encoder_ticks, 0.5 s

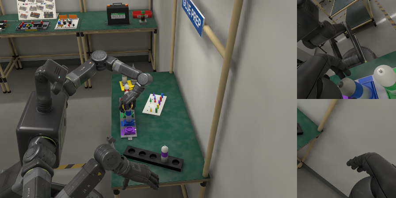R joints 129 81 -88 115 89 -83 29, 451 -368 1022, 0 0 -100, 100 9 0, 96, tips 15 -12 123, 21 106 124, 4 106 125, -13 107 122, -28 104 102. L joints 118 48 -114 88 132 -104 -128, 431 282 871, 0 -1 -100, 97 26 -1, 45, tips 15 -16 124, 24 -77 125, 6 -77 125, -10 -40 66, -21 -39 59. Torso joints 178. Base. Camera 418 -1005 1898, 8 80 -60, 99 -11 0
3510,2969,1046,3354,3059,1102,2382,96,15,-12,123,21,106,124,4,106,125,-13,107,122,-28,104,102,3390,2599,749,3046,3548,867,588,45,15,-16,124,24,-77,125,6,-77,125,-10,-40,66,-21,-39,59,178,0,0,2048

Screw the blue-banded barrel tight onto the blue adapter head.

3511,2969,1046,3353,3059,1101,2382,96,15,-12,123,21,106,124,4,106,125,-13,107,122,-28,104,102,3452,2806,716,3185,3581,1213,1139,45,15,-17,124,24,-77,125,6,-76,125,-10,-41,65,-21,-39,59,178,0,0,2048
